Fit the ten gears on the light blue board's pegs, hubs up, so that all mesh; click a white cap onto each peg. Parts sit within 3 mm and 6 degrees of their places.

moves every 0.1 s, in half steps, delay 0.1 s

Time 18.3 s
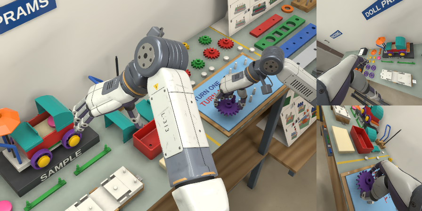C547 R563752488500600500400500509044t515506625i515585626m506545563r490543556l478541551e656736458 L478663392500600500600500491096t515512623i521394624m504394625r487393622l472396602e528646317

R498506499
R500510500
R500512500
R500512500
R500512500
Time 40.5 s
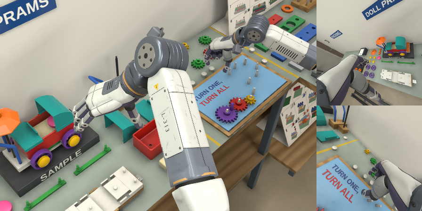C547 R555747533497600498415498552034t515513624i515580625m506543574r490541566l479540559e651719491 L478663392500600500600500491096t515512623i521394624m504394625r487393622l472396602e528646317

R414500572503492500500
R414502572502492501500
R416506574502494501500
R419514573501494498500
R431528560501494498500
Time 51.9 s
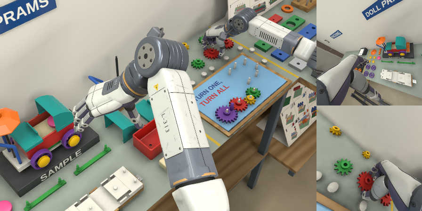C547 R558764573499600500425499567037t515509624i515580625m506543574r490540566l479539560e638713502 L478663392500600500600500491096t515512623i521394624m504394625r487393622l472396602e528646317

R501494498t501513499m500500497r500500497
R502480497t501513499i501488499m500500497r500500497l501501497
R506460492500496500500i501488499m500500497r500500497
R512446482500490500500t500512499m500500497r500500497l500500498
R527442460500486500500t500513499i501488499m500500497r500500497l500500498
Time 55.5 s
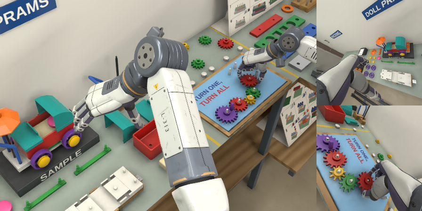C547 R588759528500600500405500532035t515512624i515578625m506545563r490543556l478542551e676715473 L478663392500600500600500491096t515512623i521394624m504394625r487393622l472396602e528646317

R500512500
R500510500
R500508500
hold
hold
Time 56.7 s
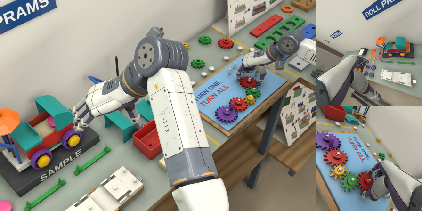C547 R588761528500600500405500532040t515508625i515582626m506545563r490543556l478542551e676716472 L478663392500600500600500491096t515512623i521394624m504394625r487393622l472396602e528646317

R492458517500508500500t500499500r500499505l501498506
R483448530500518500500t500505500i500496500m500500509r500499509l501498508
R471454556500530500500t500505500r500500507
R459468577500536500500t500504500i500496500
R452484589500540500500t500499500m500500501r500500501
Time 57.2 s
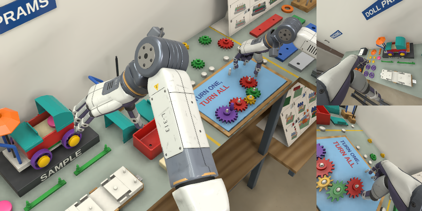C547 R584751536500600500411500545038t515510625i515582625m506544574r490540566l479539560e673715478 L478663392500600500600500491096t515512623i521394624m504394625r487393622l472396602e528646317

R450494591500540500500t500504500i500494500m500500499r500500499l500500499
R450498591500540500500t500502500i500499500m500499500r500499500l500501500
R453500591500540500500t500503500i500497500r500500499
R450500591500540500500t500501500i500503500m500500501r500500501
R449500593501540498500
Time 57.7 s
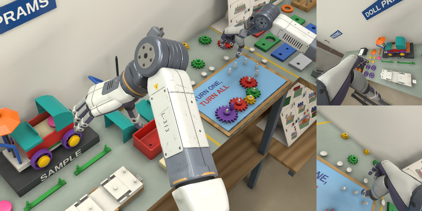C547 R572749558500600499431500572033t515513625i515578625m506543574r490540566l478540560e656716492 L478663392500600500600500491096t515512623i521394624m504394625r487393622l472396602e528646317

R449500593501540498500i500502500l500499500
R450502591503540500500
R450504591502540501500t500499500
R449508590502540501500
R456518580501540498500
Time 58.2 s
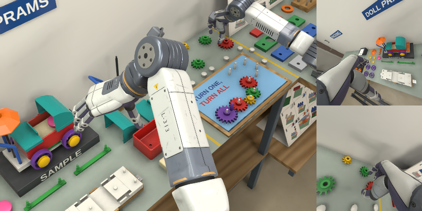C547 R559750581499600499459501591034t515513625i515581625m506544575r490540566l478539560e634711504 L478663392500600500600500491096t515512623i521394624m504394625r487393622l472396602e528646317

R465528567501538498500
R478530541503532500500
R489528517502524501500
R496522502
R498514499500504500500
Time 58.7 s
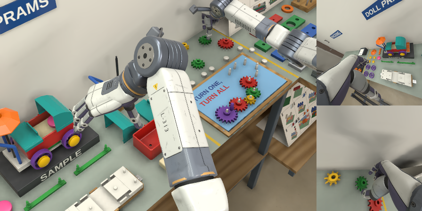C547 R553755593499600499486501599034t515513625i515581625m506544575r490540567l478539560e614706508 L478663392500600500600500491096t515512623i521394624m504394625r487393622l472396602e528646317

hold
hold
hold
hold
R501518498501498498500
R501536498501496498500
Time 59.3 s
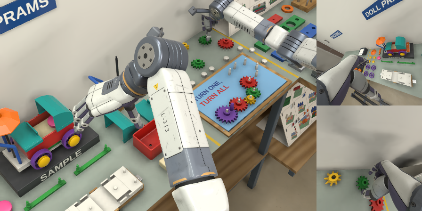C547 R553757593500600500486500599034t515513625i515581625m506544575r490540567l478539560e613707507 L478663392500600500600500491096t515512623i521394624m504394625r487393622l472396602e528646317

R500542500
R499532502t500505500i500495500
R498520499
R501512498i500495500
Rt500504500i500495500
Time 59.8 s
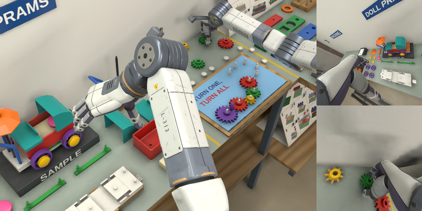C547 R553764593500600500484500599029t515516625i515577625m506544575r490540567l478539560e612709506 L478663392500600500600500491096t515512623i521394624m504394625r487393622l472396602e528646317

Rt501500500i501500500
Rt500504499i501496499m500500499r500500499l501500499
R500504500t500509499i501492499m500500497r500500497l501501497
R500494500t501512498i501490498
R501482498i501491499m500500497r500500497l501500497
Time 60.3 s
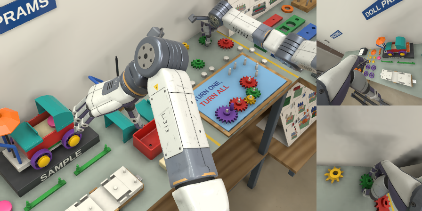C547 R553764593500600500484500599026t515517624i515574625m506544573r490540565l479539558e612709506 L478663392500600500600500491096t515512623i521394624m504394625r487393622l472396602e528646317

R507460495502498501500t501512498i501490498m500500497r500500497l501500498
R514446483502496501500m500500497r500500497l500500498
R530442462500494500500m500500497r500500497l500500498
R545448444500492500500
R555460431498490499500m500500497r500501497l500501498
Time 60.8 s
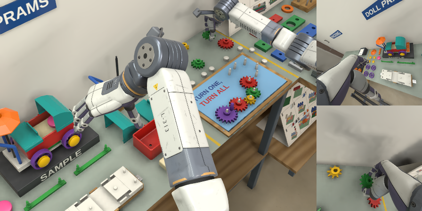C547 R557754588500600501482499598025t515519624i516574625m506544568r490540560l479539554e620709507 L478663392500600500600500491096t515512623i521394624m504394625r487393622l472396602e528646317

R561474423498490499500e598520470
R562486422497492500500i501489499m500500497r500501498l500501498
R564492420499492502500
R564498420500492500500m500501498r500501498l500501499
R565500419498490499500
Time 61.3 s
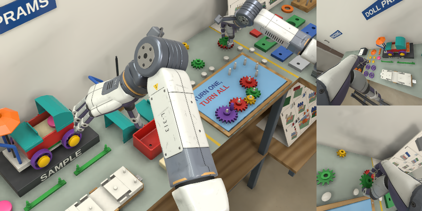C547 R572748569499600501474499597025t515519624i515574625m506544564r490541557l478541552e643715499 L478663392500600500600500491096t515512623i521394624m504394625r487393622l472396602e528646317

R565502419498490499500
R564502420498492499500i501489498m500501499r499502499l500501499
R564502420498492499500e572508435
R562502422497492500500e572502432
R557504428499490502500e566500433
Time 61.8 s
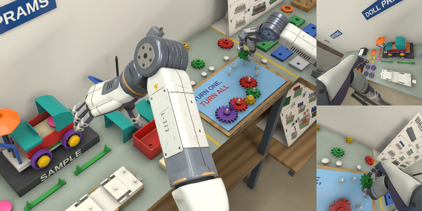C547 R588748549500600501467499594026t515519624i515574625m506546563r490543556l478542551e662720483 L478663392500600500600500491096t515512623i521394624m504394625r487393622l472396602e528646317

R550508435500492500500e555498437
R533512455498494499500e537498453
R517516478498494499500e520498472
R506516492e507500488
R501512498
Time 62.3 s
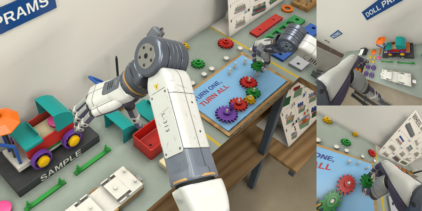C547 R597751537500600500461500592026t515519624i515574625m506546563r490543556l478542551e674719469 L478663392500600500600500491096t515512623i521394624m504394625r487393622l472396602e528646317

hold
R500502500
hold
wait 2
R499504502
R499506502500498500500
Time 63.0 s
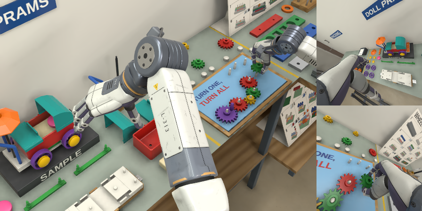C547 R597752537500600500461500592026t515519624i515574625m506546563r490543556l478542551e674720469 L478663392500600500600500491096t515512623i521394624m504394625r487393622l472396602e528646317

R499508502
R499510502
R500512500
R500512500
R500510500
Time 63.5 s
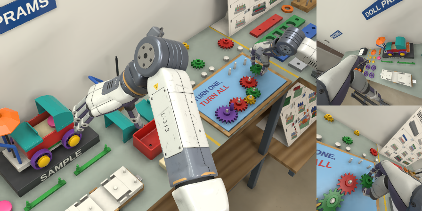C547 R597754538500600500460500592026t515519624i515574625m506546563r490543556l478542551e674720469 L478663392500600500600500491096t515512623i521394624m504394625r487393622l472396602e528646317

R500510500
R500510500
R498512499
R500512500
R500512500
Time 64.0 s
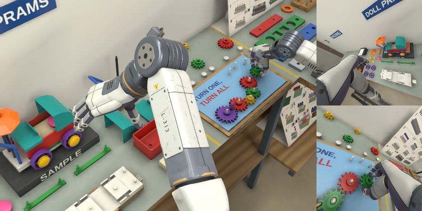C547 R597757537500600500460500592026t515519624i515574625m506546563r490543556l478542551e674721468 L478663392500600500600500491096t515512623i521394624m504394625r487393622l472396602e528646317

R500510500
R499510502
R499510502
R500512500
R500512500
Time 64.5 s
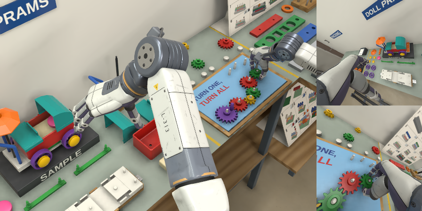C547 R597760537500600500460500592026t515518624i515573625m506546563r490543556l478542551e673722467 L478663392500600500600500491096t515512623i521394624m504394625r487393622l472396602e528646317

R500512500
hold
hold
R500500500
hold
hold
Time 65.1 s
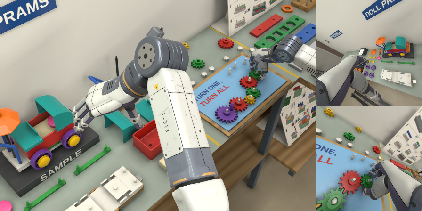C547 R596761537500600500460500592026t515518624i515573625m506546563r490543556l478542551e673722466 L478663392500600500600500491096t515512623i521394624m504394625r487393622l472396602e528646317

hold
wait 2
Rt500506499i500494499
R500498500t500501500i500499500
Rt500498500i500502500
R500496500t500496500i500504500
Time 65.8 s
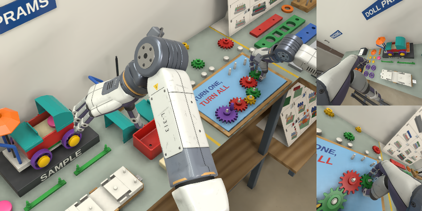C547 R597761537500600500460500592028t515517624i515574625m506546563r490543556l478542551e673722466 L478663392500600500600500491096t515512623i521394624m504394625r487393622l472396602e528646317

R500488500
R499474502i500502500
R490456503500494500500i500502500m500499504r500499502l500499501
R476446504501488498500t500502500i500499500m500498512r500497511l501497509
R444456509504480498500t500506500i500495500m500498510r500497509l501497508
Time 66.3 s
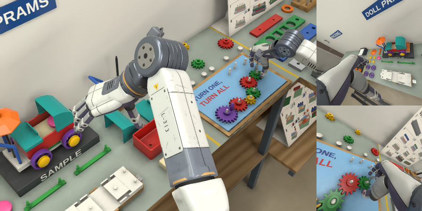C547 R595755538500600500458500591033t515514624i515578625m506545565r490542557l478542551e673721468 L478663392500600500600500491096t515512623i521394624m504394625r487393622l472396602e528646317

R412474514505476497500t500505500i500497500m500500506r500499507l501498506
R391488518502474497500t500504500i500497500r500500502
R380492519502474497500t500499500i500499500m500500501e427486585
R380496519502474497500t500500501i500501500
R380498519504474498500t500500501i500501500
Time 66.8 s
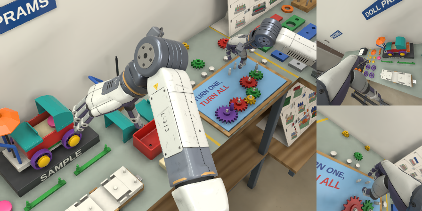C547 R572750542503600503440499580025t515518624i515574625m506543574r490540566l479539559e662718485 L478663392500600500600500491096t515512623i521394624m504394625r487393622l472396602e528646317

R381500518504474498500t500501500
R380500519504474498500
R380500519504474498500
R378500518504474498500
R379500516504474498500
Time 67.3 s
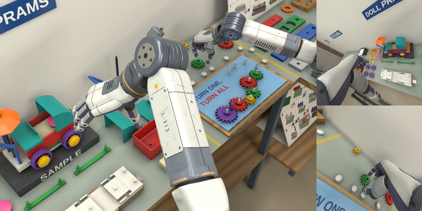C547 R542750547504600507424499565025t515519624i515575625m506543574r490540566l479539559e640712501 L478663392500600500600500491096t515512623i521394624m504394625r487393622l472396602e528646317

R381500518504474498500
R380504519504474498500
R383508519504474498500
R396516515504474498500
R417526508504474498500
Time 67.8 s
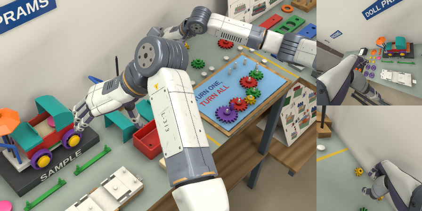C547 R514750552506599512412500547025t515519624i515575625m506543574r490540566l479539559e612707507 L478663392500600500600500491096t515512623i521394624m504394625r487393622l472396602e528646317

R450532501503478500500
R477530497503482500500
R494522498
R497514500500496500500
R497510500
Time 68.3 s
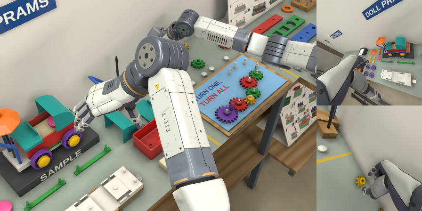C547 R505756553505599515406499534025t515519624i515575625m506543574r490540566l479539559e600707504 L478663392500600500600500491096t515512623i521394624m504394625r487393622l472396602e528646317

hold
Rm499501500
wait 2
R497522498497500498500r500501501
R497540498497498498500m500500501
R497546498
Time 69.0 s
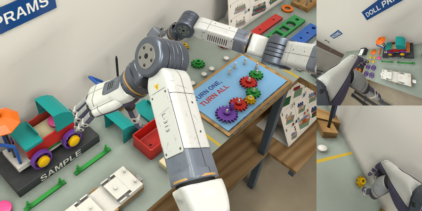C547 R505757553504599515406499534025t515519624i515575625m506544574r490540566l479539559e599708504 L478663392500600500600500491096t515512623i521394624m504394625r487393622l472396602e528646317

R497536500t500505500i500495500r500500501
R497524500
R499514502t500505500i500495500
R497510500t500505500i500495500
Ri500495500
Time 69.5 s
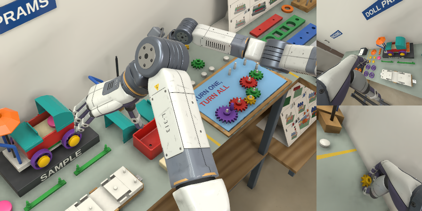C547 R505764552505599514406500533021t515522625i515571626m506544574r490540566l479539559e598710502 L478663392500600500600500491096t515512623i521394624m504394625r487393622l472396602e528646317

Rt500506500i500494500
R499510502496502499500t501506500i500493500
R502510501490514500500t501503499i500496499
R504510501483526505500t502507498i501492498m500500499r500501499
R507510501479534507500t502510497i502487496m501500497r500500497l500501498
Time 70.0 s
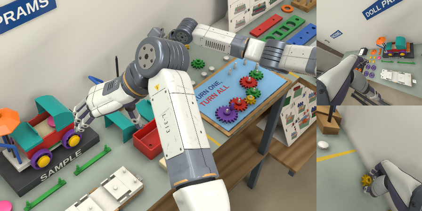C547 R505764552504599511407499538017t514525625i515570626m506543574r490540566l479539559e598710501 L478663392500600500600500491096t515512623i521394624m504394625r487393622l472396602e528646317

R508508499478536508500t502512497i502486496r500500497l501500497
R507498498483524505500m500500497r500500497l501501497
R505484497i501489498m500500497r500500497l501501497
R510462497498500499500m500500497r500500497
R522448497501496498500
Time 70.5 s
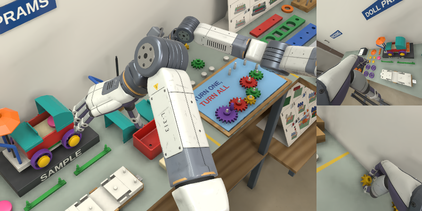C547 R506762552500600499416501555013t515526624i515566625m506544570r490540562l479540555e599711501 L478663392500600500600500491096t515512623i521394624m504394625r487393622l472396602e528646317

R550442499501494498500m500500497r500500497l500500498
R577446500501492498500
R599458497503490500500t501511498m500500497r500501497l500500498
R613474496501490498500
R619486492500490500500m500500497l500501499
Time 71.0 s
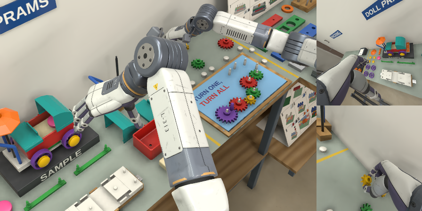C547 R523750551501600501413500549014t515526624i515567625m507544566r490541558l479540552e616707507 L478663392500600500600500491096t515512623i521394624m504394625r487393622l472396602e528646317

R622494495501490498500
R623498496501490498500m500501498r500501499l500501499
R623500496501490498500
R625500497501490498500
R625502497501490498500t500511497r499501499
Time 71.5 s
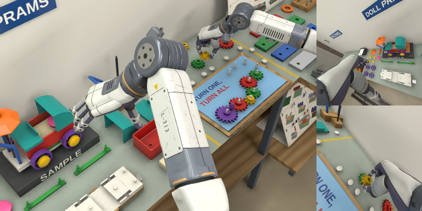C547 R552749550501600503409500542014t515526624i515567626m507545563r490542557l478541551e645706504 L478663392500600500600500491096t515512623i521394624m504394625r487393622l472396602e528646317

R622502498501490498500
R623502496502490497500
R622500495502490497500
R619502495501490498500
R605506497501490498500
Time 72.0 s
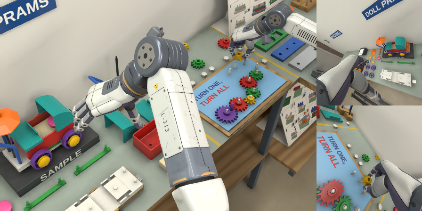C547 R583749549502600505406500534014t514526624i515567626m507545563r490542556l478541551e666708491 L478663392500600500600500491096t515512623i521394624m504394625r487393622l472396602e528646317

R587508497501492498500
R555512498501492498500
R530516498
R510516500
R502510501
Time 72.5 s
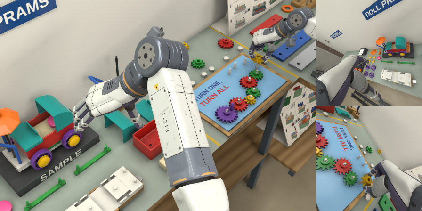C547 R599751548502600507404500528014t514526624i515567626m507545563r490542556l478541551e676708481 L478663392500600500600500491096t515512623i521394624m504394625r487393622l472396602e528646317

hold
R500502500
R500502500500498500500
hold
hold
hold
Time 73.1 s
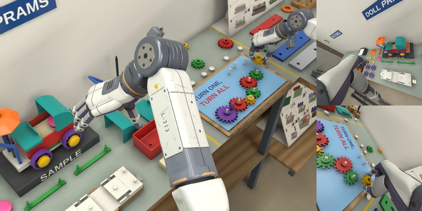C547 R599752549502600506404500527014t514526624i515567626m507545563r490542556l478541551e676708481 L478663392500600500600500491096t515512623i521394624m504394625r487393622l472396602e528646317

hold
R500504497500496500500
R500508497500494500500
R500510497
R500510500
R500512500
